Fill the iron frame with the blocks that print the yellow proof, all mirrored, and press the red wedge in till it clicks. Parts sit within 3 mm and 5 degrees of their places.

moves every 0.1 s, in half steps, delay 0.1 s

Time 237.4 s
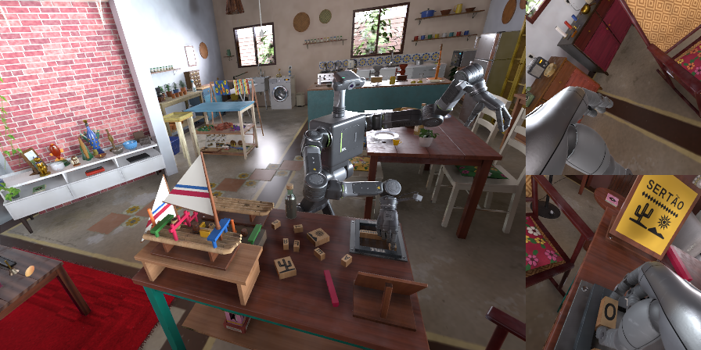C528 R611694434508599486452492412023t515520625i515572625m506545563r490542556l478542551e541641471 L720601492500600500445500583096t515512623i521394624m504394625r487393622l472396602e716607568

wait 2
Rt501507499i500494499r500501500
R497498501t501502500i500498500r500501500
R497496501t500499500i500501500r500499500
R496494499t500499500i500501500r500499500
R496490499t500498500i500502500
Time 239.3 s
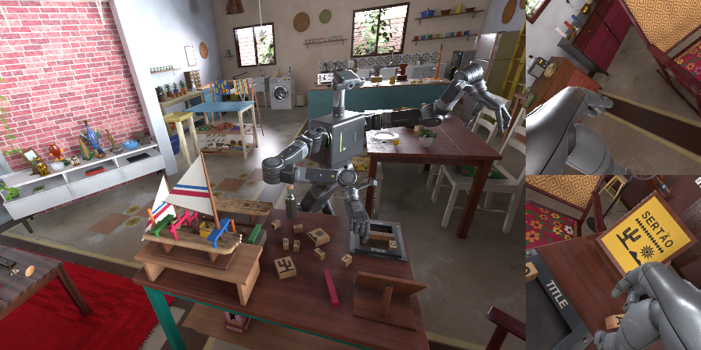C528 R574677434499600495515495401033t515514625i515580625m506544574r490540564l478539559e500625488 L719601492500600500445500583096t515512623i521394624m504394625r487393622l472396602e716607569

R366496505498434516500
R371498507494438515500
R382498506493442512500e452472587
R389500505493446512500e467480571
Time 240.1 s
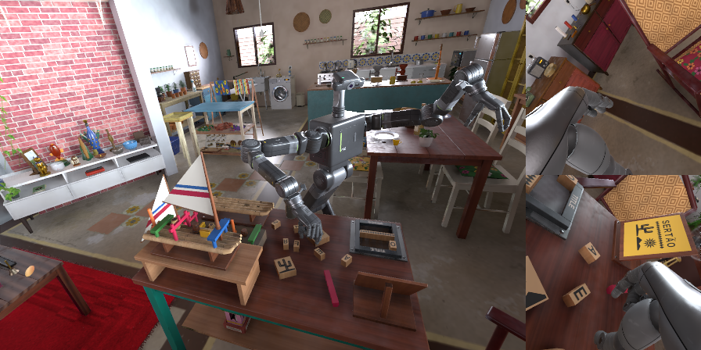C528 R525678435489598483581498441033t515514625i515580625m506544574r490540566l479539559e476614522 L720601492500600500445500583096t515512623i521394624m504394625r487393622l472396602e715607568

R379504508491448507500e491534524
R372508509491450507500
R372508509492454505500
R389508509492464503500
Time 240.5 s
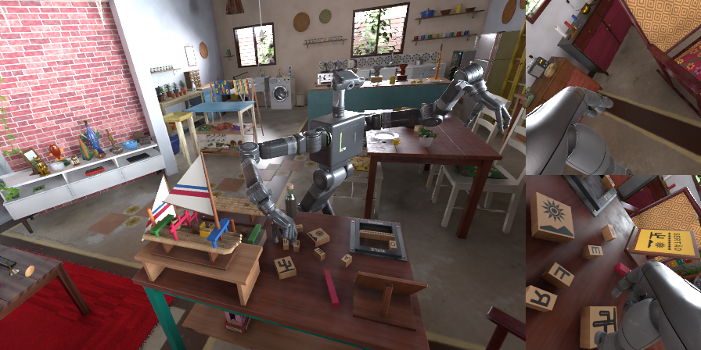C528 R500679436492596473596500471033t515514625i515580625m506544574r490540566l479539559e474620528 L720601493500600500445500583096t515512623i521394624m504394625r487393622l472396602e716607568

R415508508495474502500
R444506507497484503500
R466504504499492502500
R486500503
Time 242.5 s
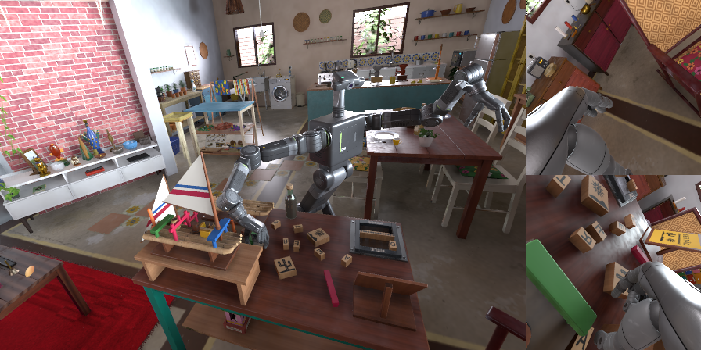C528 R475685439495595470599500484033t515514625i515580625m506544574r490540566l479539559e475623525 L720601493500600500445500583096t515512623i521394624m504394625r487393622l472396602e716607569

R471534502504502500500
R484534498504502500500
R493528497504502500500
R497518497
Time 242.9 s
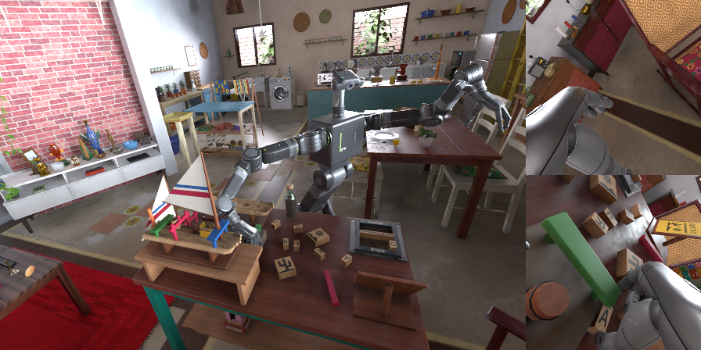C528 R468692440495596473598500481033t515514625i515580625m506544574r490540566l479539559e477625520 L720601493500600500445500583096t515512623i521394624m504394625r487393622l472396602e716607569

R498510499502500501500
hold
hold
hold
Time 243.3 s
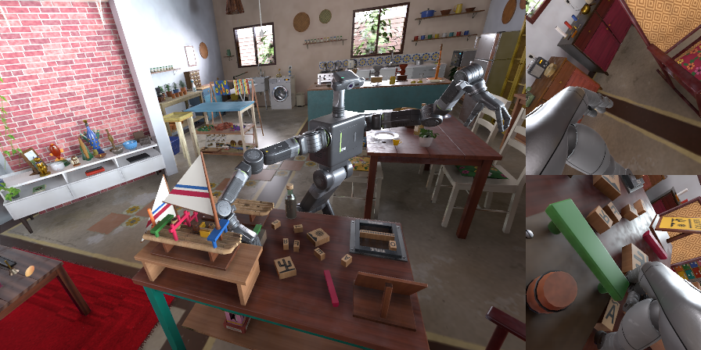C528 R467695439495597474598500481033t515514625i515580625m506544574r490540566l479539559e478625517 L720601493500600500445500583096t515512623i521394624m504394625r487393622l472396602e716607569

hold
hold
R503498503
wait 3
Rt500506500i500495500
Rt500507500i500493500
R503496503502502501500t500505500i500495500m500500499
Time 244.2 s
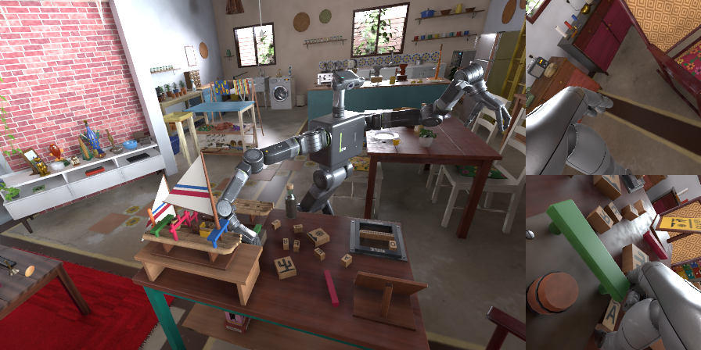C528 R467696439495597474598500481029t515516625i515577625m506544574r490540566l479539559e478625517 L720601493500600500445500583096t515512623i521394624m504394625r487393622l472396602e716607569

Rt500501500i500499500m499500500
R501496503500500500500t500504500i500495500
R501496503m500500501
R503490503t500502500i500498500
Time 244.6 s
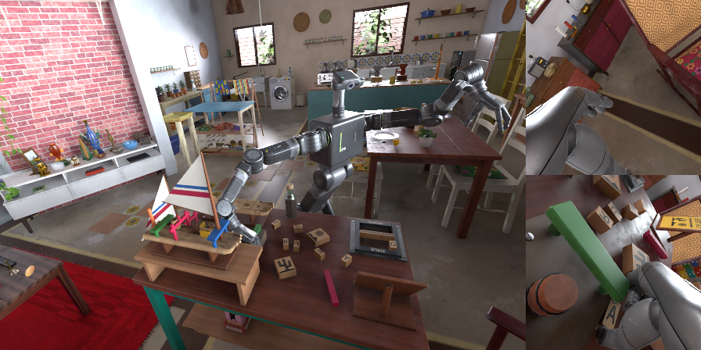C528 R467696439495597475598500481023t515520625i515573626m506543574r490540566l479539559e478625517 L720601493500600500445500583096t515512623i521394624m504394625r487393622l472396602e716607569

R507480505497500501500t500506499i500494499m501500498r500500499l500500499
R514466503495500502500t500509498i501492498m500500497r500500497l500500497
R525456503493500502500
R539454498493502502500t500510498i501490498m500500497r500500497
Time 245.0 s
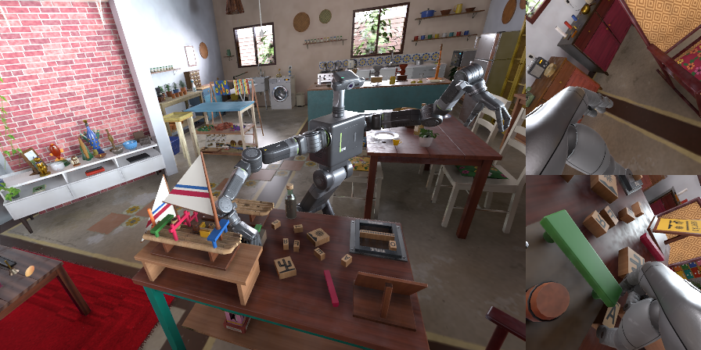C528 R469691439494596473598500481022t515521625i515572625m506543572r490540564l479539558e477624520 L720601492500600500445500583096t515512623i521394624m504394625r487393622l472396602e716607569

R552460494t501510498m500500497r500500497l501501498
R562466489497502501500m500500497l501501498
R571470487498504499500m500500497r500500497l501501498
R588470488500510500500m500500497r500500497l500500498
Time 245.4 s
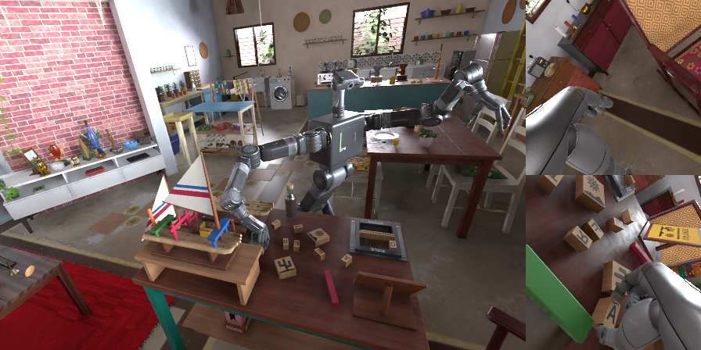C528 R479684438493595470598501479021t515521624i515572625m506543569r491540561l479540555e475623526 L720601493500600500445500583096t515512623i521394624m504394625r487393622l472396602e716607569

R604472490501518498500
R624478494501530498500m500500497r499501498l500500498
R636484496503542499500
R630490500503544499500
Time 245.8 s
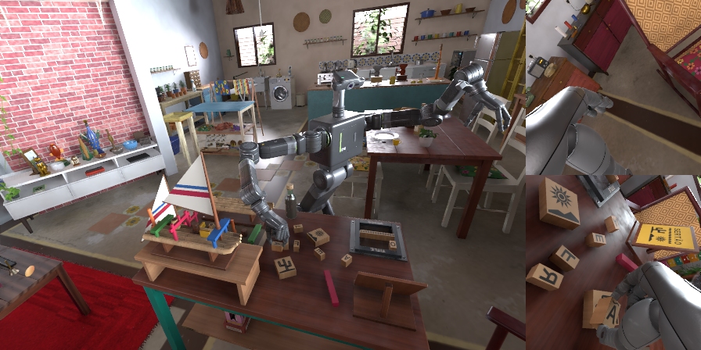C528 R500680436489595472594501465021t515521624i515572625m506544565r490541558l479540553e474619529 L720601493500600500445500583096t515512623i521394624m504394625r487393622l472396602e716607569

R615494501501542498500m500501498r500501499l500501499
R604498503501540498500
R599500504501540498500
R597502503501540496500r500501499l500501499e515508454
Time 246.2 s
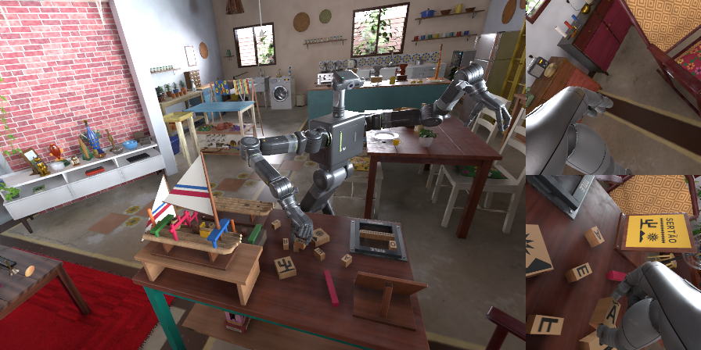C528 R522679436482596478580501440022t515521624i515572625m506544563r490542557l478541552e475612526 L720601493500600500445500583096t515512623i521394624m504394625r487393622l472396602e716607568

R595500502501540498500e519530445
R606500502501546498500e528542427
R621500501501554498500
R635504500499562497500
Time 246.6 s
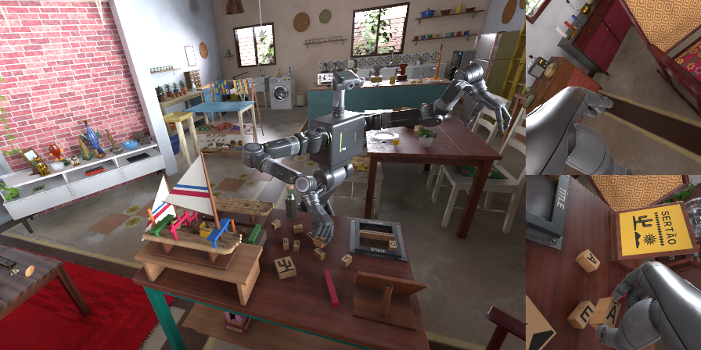C528 R542680436477596485559501420022t515521624i515572625m506545563r490542556l478542551e479616515 L720601493500600500445500583096t515512623i521394624m504394625r487393622l472396602e715607568

R646504500498566499500
R649504501498568499500
R653506503498570499500e665536364
R649508503500568500500
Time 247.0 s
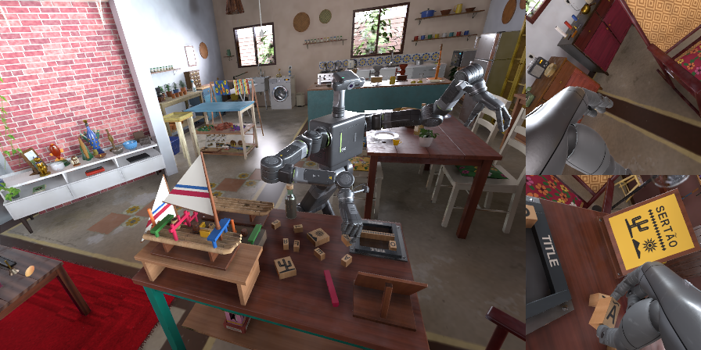C528 R570681436474596495519500402022t515521624i515572625m506545563r490542556l478542551e498624489 L720601492500600500445500583096t515512623i521394624m504394625r487393622l472396602e716607568

R642508503500564500500
R626508505500556500500
R606508504500544500500
R578506502498532499500
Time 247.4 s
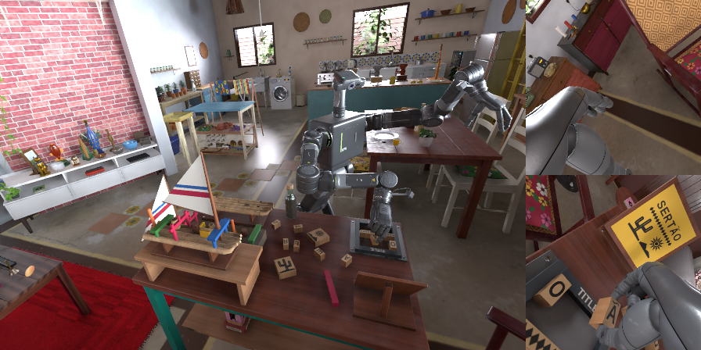C528 R597684437474596506478500403022t515521624i515572625m506545563r490542556l478542551e533631471 L720601492500600500445500583096t515512623i521394624m504394625r487393622l472396602e716607568

R551506502498520499500
R527504502500510500500
R510502502
hold
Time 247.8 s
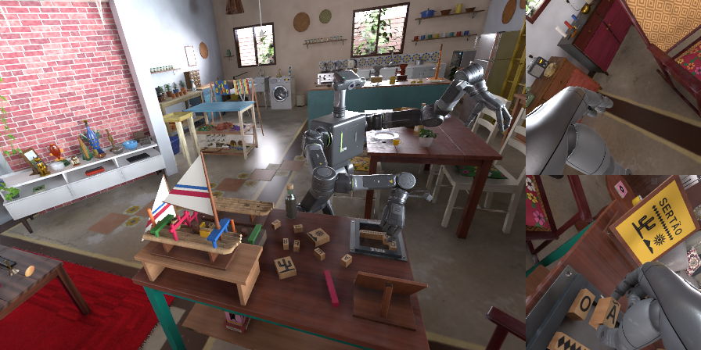C528 R607685437475596509465500406022t515521624i515572625m506545563r490542556l478542551e549633469 L720601493500600500445500583096t515512623i521394624m504394625r487393622l472396602e716607569

hold
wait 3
R497498501t500509499m500501500r500501500
R496498500
hold
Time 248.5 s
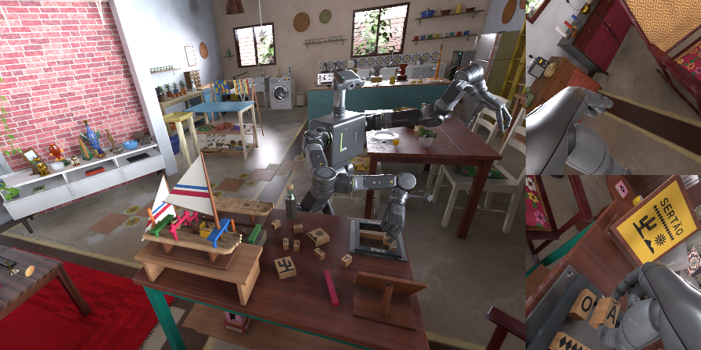C528 R607685437475596509466500406022t515521624i515572625m506545563r490542556l478542551e549634469 L720601492500600500445500583096t515512623i521394624m504394625r487393622l472396602e716607569

hold
hold
R499500502
R499504502500502500500
R499508504
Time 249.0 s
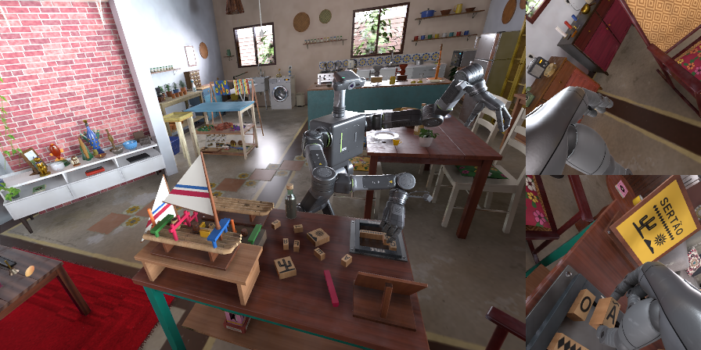C528 R607685436475596509466500406023t515521625i515572625m506545563r490543556l478542551e549634469 L720601492500600500445500583096t515512623i521394624m504394625r487393622l472396602e716607569

R499510504499502497500
R499510504499502497500
R499510502
R499510502
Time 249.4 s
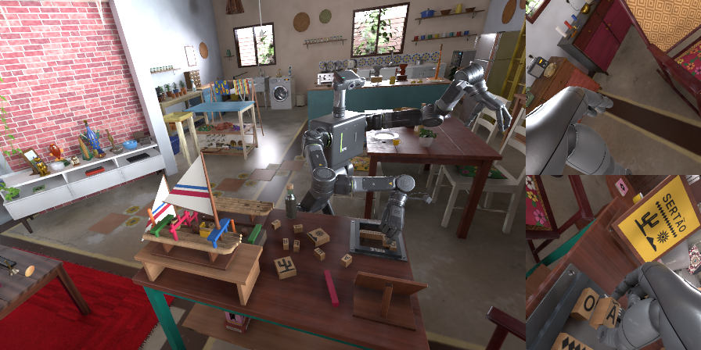C528 R607688437477597509464500407023t515521625i515572625m506545563r490543556l478542551e549635469 L720601492500600500445500583096t515512623i521394624m504394625r487393622l472396602e716607569

R499510502
R499510502
R500510500
R500510500
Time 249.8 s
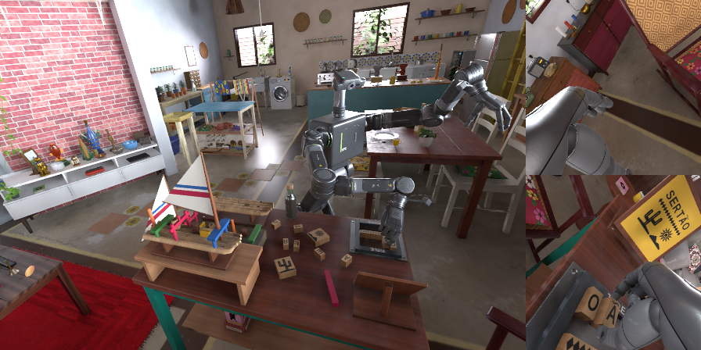C528 R607690437477597509464500407023t515521625i515572625m506545563r490543556l478542551e549636469 L720601492500600500445500583096t515512623i521394624m504394625r487393622l472396602e716607569

R502510501e504498500
R502510501
R503508499
R503506497
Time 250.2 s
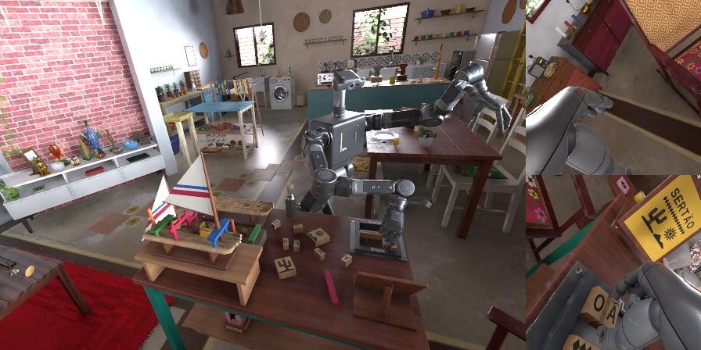C528 R607693436477597509464500407023t515521625i515572625m506545563r490543556l478542551e550636469 L720601492500600500445500583096t515512623i521394624m504394625r487393622l472396602e716607569

R504504495
hold
hold
hold
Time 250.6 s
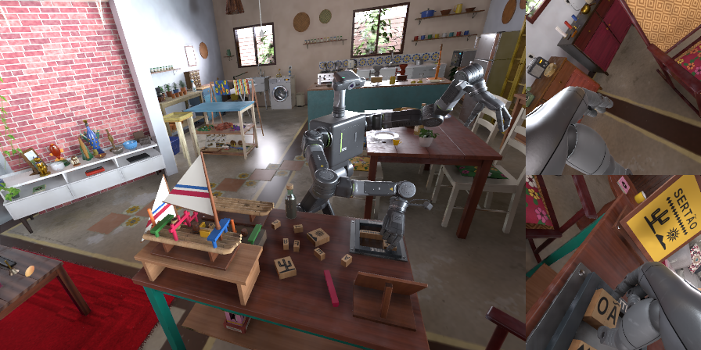C528 R608694435477597509464500407023t514521625i515572625m506545563r490543556l478542551e551637470 L720601493500600500445500583096t515512623i521394624m504394625r487393622l472396602e716607569

R499498502i501492499
Rt501504499i501496499
R497496501t500499500i500501500
R498494499
R498490499t500498500i500502500
R498484499t500498500i500502500
R497476501t500496500i500504500
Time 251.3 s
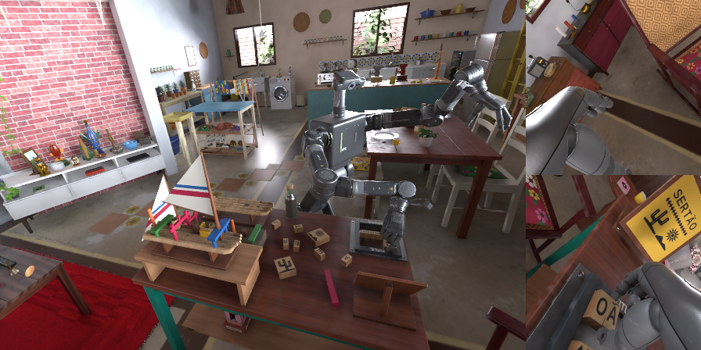C528 R608693435477597509464500407026t514519625i515573625m506545563r490543556l478542551e551636469 L720601492500600500445500583096t515512623i521394624m504394625r487393622l472396602e716607568

R490472503t501493500i500507500m500499505r500498503l500498504
R459468506t501495500m500498507r500497504l500499503
R418468512m500498507r500498506l501498506
R379472520500502500500m500500506l500500503
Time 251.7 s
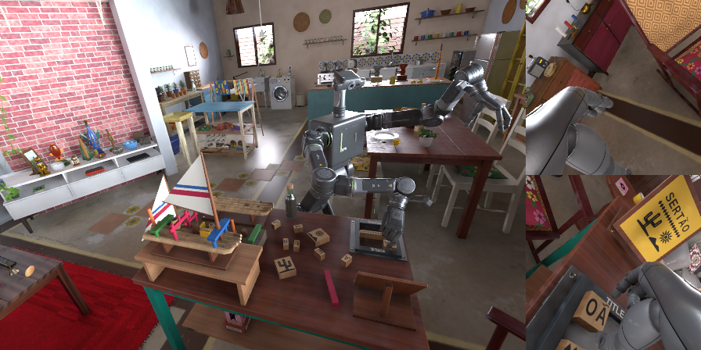C528 R605688435477597509464500407034t514513625i515580625m506544567r490541559l478541553e547635469 L720601492500600500445500583096t515512623i521394624m504394625r487393622l472396602e716607569

R354480528500506500500m500500505l500500503e365480530
R345486537499518497500r500500502l500500502e360476543
R349492547498530495500r500500502e373478552
R356496559495546492500r500500502e385484561
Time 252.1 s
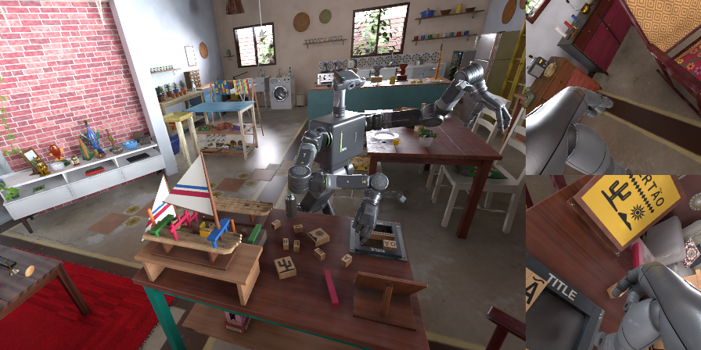C528 R579684440478597510460500409035t514512625i515581625m506543574r490541563l478540557e522631475 L720601492500600500445500584096t515512623i521394624m504394625r487393622l472396602e716607569

R363498568493558491500r500500502l500500501e393480566
R370498577490566492500
R376502585488572491500
R382504592486576492500l501499501
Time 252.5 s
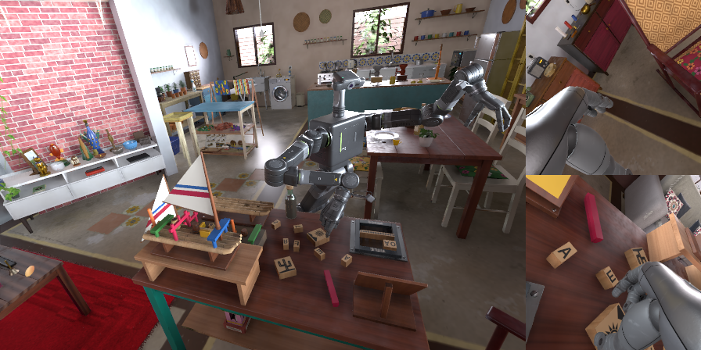C528 R551684453488599511430499429035t514512625i515581625m506543574r490540565l478540559e500626488 L720601492500600500445500583096t515512623i521394624m504394625r487393622l472396602e716607568

R388508597483578494500
R403512592484574496500
R424516576487562499500
R451520550491542501500
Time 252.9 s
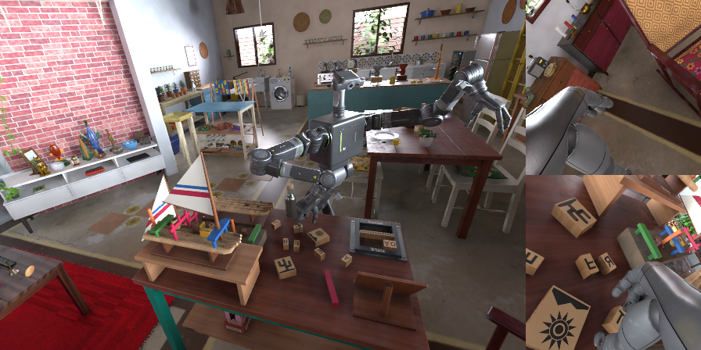C528 R529686470497600503404498472035t514512625i515581625m506543574r490540566l479539560e485619504 L720601492500600500445500583096t515512623i521394624m504394625r487393622l472396602e716607568

R475520527496524500500
hold
hold
hold
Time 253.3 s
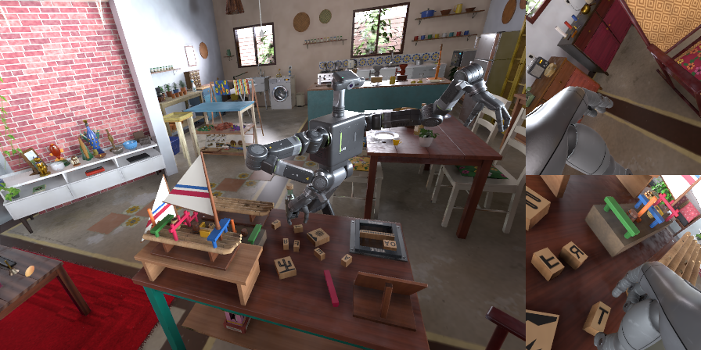C528 R522690477497600499400497492035t514512625i515581625m506543574r490540566l479539560e483617508 L720601493500600500445500583096t515512623i521394624m504394625r487393622l472396602e716607568

R501498503
hold
R501504503
R503512503
R503518503
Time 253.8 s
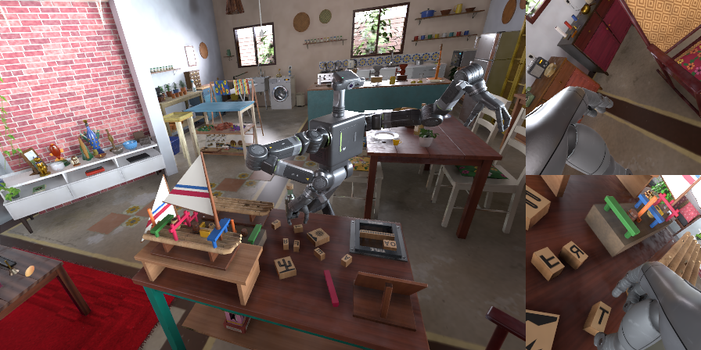C528 R522690477497600500400497492035t514512625i515581625m506543574r490540566l479539560e483617508 L720601492500600500445500583096t515512623i521394624m504394625r487393622l472396602e716607568

R501522503
R501520503
R501514503
R501506503
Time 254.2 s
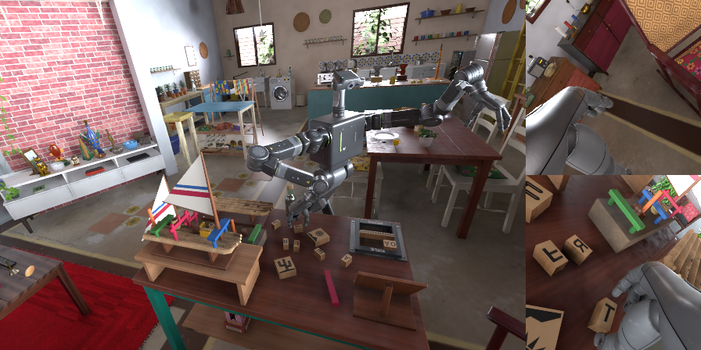C528 R523695477497600500400497492035t514512625i515581625m506543574r490540566l479539560e484618507 L720601492500600500445500583096t515512623i521394624m504394625r487393622l472396602e716607568

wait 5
R503496503
hold
hold
hold
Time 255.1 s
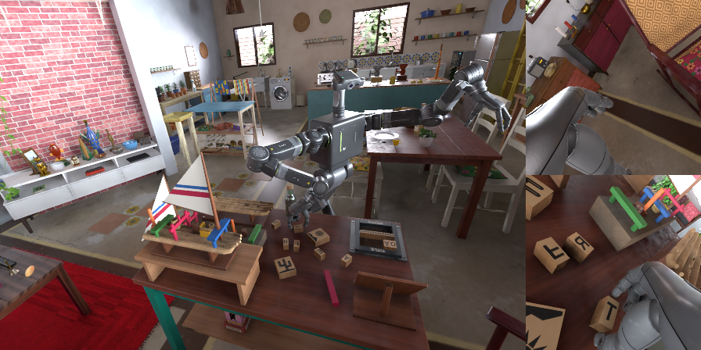C528 R523695477497600500400497492035t514512625i515581625m506543574r490540566l479539560e484618506 L720601492500600500445500583096t515512623i521394624m504394625r487393622l472396602e716607568

R502498501t501505500i501494501
R500498500t501511500i501489501
Rt501503500i501497500
Rt500508499i500492499m500500498r500500498l500500498
Rt500500499i500497499m500500501r500500501l500500501
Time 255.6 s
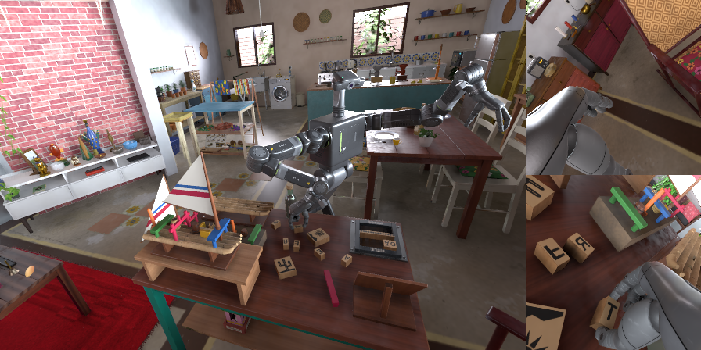C528 R523695477497600500400497492025t515519625i516574626m506543574r490540566l479539560e484618506 L720601492500600500445500583096t515512623i521394624m504394625r487393622l472396602e716607568

R501494503t500505499i500492499m500500499r499500500l500500499
R501486503t501508499i501490499m500500497r500500497l500500498
R503474499500498500500r500500497l501500497
R515458484500492500500t501509499m500500497r500500497
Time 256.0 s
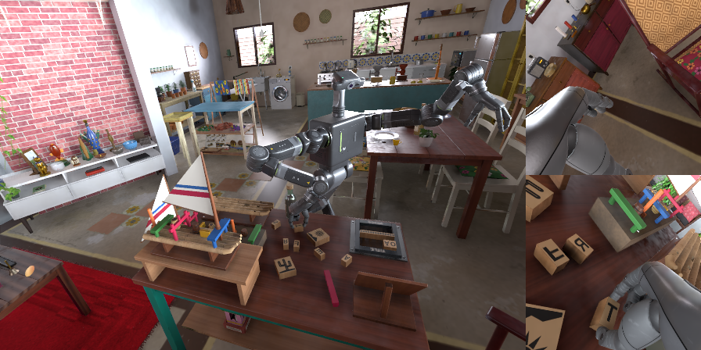C528 R523695477497600500400497492023t515519624i515571625m506543573r490540565l479539559e484618506 L720601492500600500445500583096t515512623i521394624m504394625r487393622l472396602e716607568

R532446465500484500500i501491498m500500497r500500497l501501498
R561448435500470500500m500500497l500500498
R585460412500456500500m500500497r500500497l500500498
R602472400500448500500m500500497r500500497l500500498
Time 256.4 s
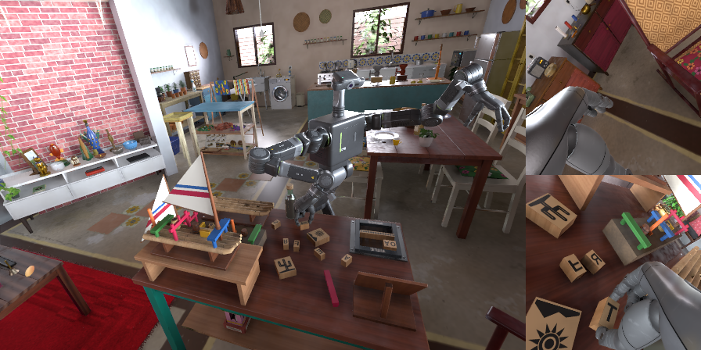C528 R531685468498600500403498478022t515519624i515571625m506543568r490540561l479539555e485619504 L719601493500600500445500583096t515512623i521394624m504394625r487393622l472396602e716607568

R609480405499448502500e570532424
R618484414497446501500m500500497r500501498l500501498e575524428
R627488426498444499500
R635492444498444499500
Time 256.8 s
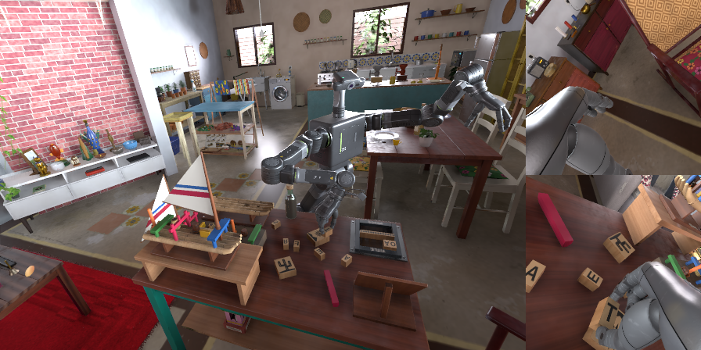C528 R553681449497600499417497444022t516519624i515571625m506544565r490541558l479540553e499626489 L720601492500600500445500583096t515512623i521394624m504394625r487393622l472396602e715607568

R641496455498444499500t500509498m500501499r499501499l500501499
R646500470498444499500
R644504482499446497500e591512458
R633508493499452497500t500509499r500501499l500501499e584508466
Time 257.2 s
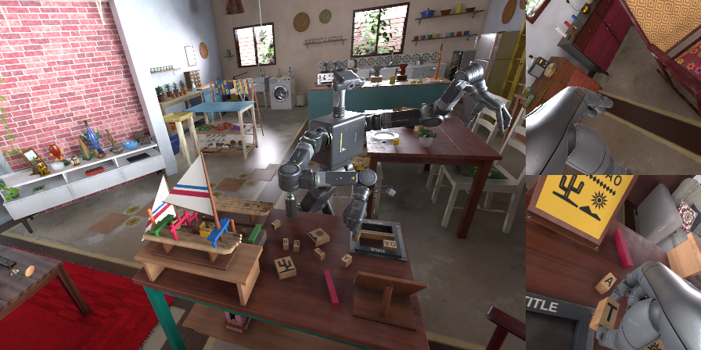C528 R580681440498600498443497418023t515519624i515570625m506544563r490541557l478541552e516630477 L720601492500600500445500583096t515512623i521394624m504394625r487393622l472396602e715607568

R612510498499460497500
R575516501498474499500
R540516502498486499500
R512512502
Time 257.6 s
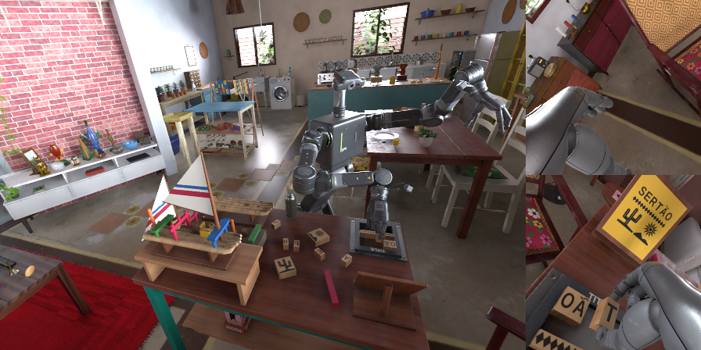C528 R599683439499600498464497407023t515519624i515570625m506544563r490542556l478542551e530632472 L720601492500600500445500583096t515512623i521394624m504394625r487393622l472396602e716607568

R503504503501498498500
hold
hold
hold
hold
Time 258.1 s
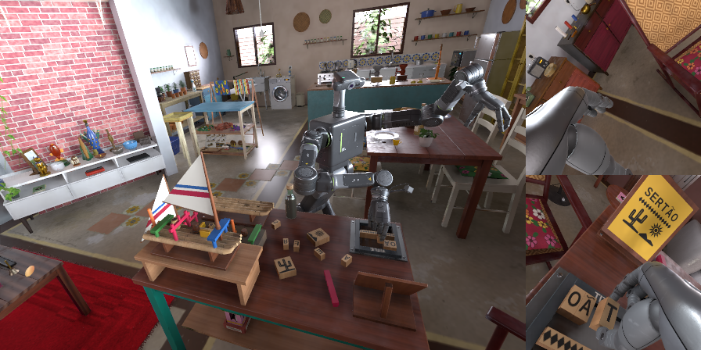C528 R601685439499600498466498406023t515519624i515570625m506544563r490542556l478542551e531633472 L720601492500600500445500583096t515512623i521394624m504394625r487393622l472396602e716607569

hold
R497498501
hold
hold
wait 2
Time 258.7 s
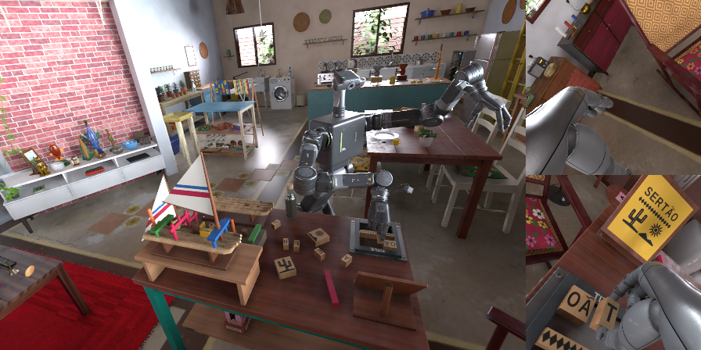C528 R601685439499600498466498406023t515519624i515570625m506544563r490542556l478542551e531633472 L720601492500600500445500583096t515512623i521394624m504394625r487393622l472396602e716607568

R499502502500502500500
R499506502
R497510501500504500500
R497510501
R499510502
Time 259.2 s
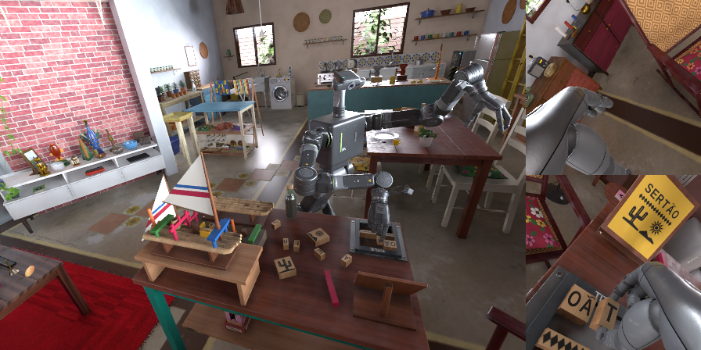C528 R600687439499600498464498407023t515519624i515570625m506544563r490542556l478542551e531633472 L720601492500600500445500583096t515512623i521394624m504394625r487393622l472396602e716607568

R501510503
R500510500
R500510500
R500510500
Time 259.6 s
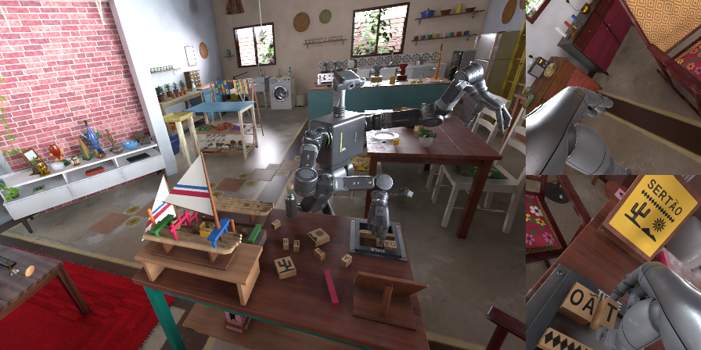C528 R600689439499600498464498407023t515519624i515570625m506544563r490542556l478542551e532634472 L720601492500600500445500583096t515512623i521394624m504394625r487393622l472396602e716607568

R501510503
R500510500
R500510500
R500510500
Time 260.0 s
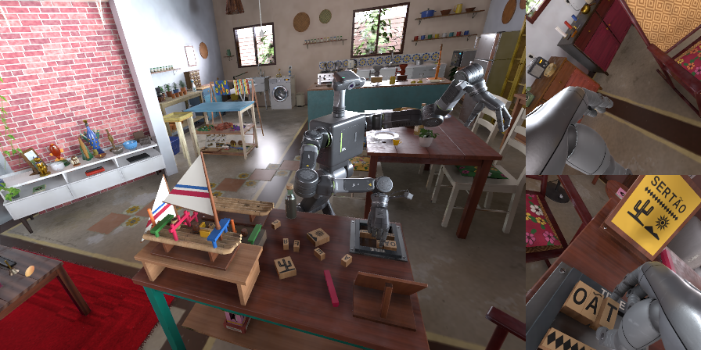C528 R601692438499600498464498407023t515519624i515570625m506544563r490542556l478542551e532636472 L720601492500600500445500583096t515512623i521394624m504394625r487393622l472396602e716607568

R503508499t502509498r500501500
R503504497
R503502497
hold
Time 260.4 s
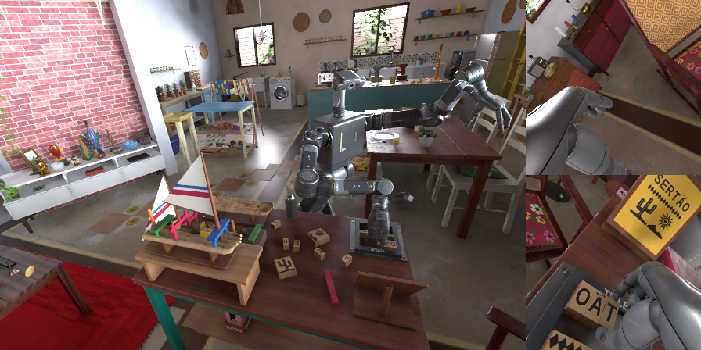C528 R601694438499600498464498407023t515519624i515570625m506544563r490543556l478542551e532636472 L720601492500600500445500583096t515512623i521394624m504394625r487393622l472396602e716607568

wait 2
R499496502t501504500i500496500
Rt500499500i500499500
R497494501i500501500
R498494499t500499500i500502500
R498490499t500498500i500502500
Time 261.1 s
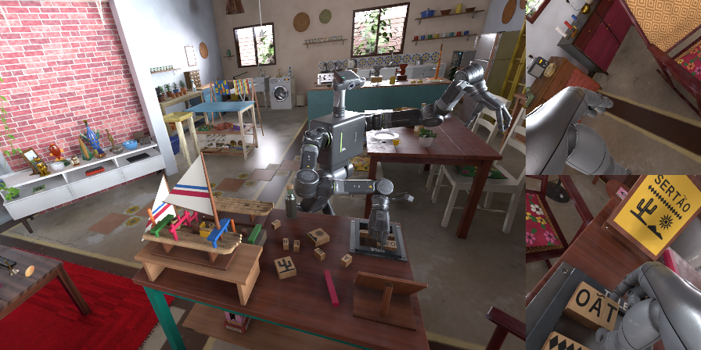C528 R601693437499600498464498407026t515517624i515571626m506544563r490543556l478542551e532636472 L720601492500600500445500583096t515512623i521394624m504394625r487393622l472396602e716607568

R498484499t500498500i500503500
R497478501t500493500i500508500m500499504r500498503l501498502
R493472502t500495500i500508500m500500506r500497504l500499503
R462468494500498500500t500497500m500500507r500498507l501498506e459476508
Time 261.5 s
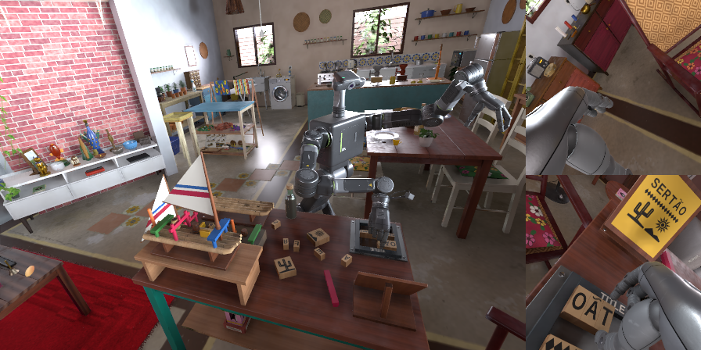C528 R601691437499600498464498407032t515513624i515577626m506544565r490542558l478541552e532636472 L720601492500600500445500583096t515512623i521394624m504394625r487393622l472396602e716607568

R422468485500494500500t501501500m500500506l500499504
R379474480500490500500m500499505r500499503
R357480482500488500500t500501500r500500502l500500502
R342486487500488500500m500500502r500500502
